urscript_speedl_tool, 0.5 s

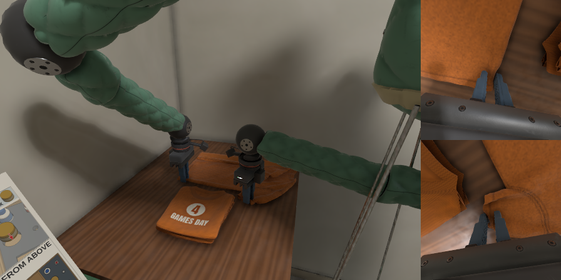R 106 482 680, -1 100 5, 61 -3 79, 15. L -115 487 830, 2 100 3, -35 4 -94, 15. Base. Camera 501, -1 38 93, 100 4 0

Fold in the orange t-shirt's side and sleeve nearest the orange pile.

speedl(in_tool([0.001, 0.013, 0.008, 0.00, -0.01, 0.00]), a=5) # right
rq_move(239) # right
speedl(in_tool([0.000, -0.010, -0.002, 0.01, 0.00, 0.00]), a=5) # left
rq_move(238) # left
set_base([0.000, 0.000, 0.000])
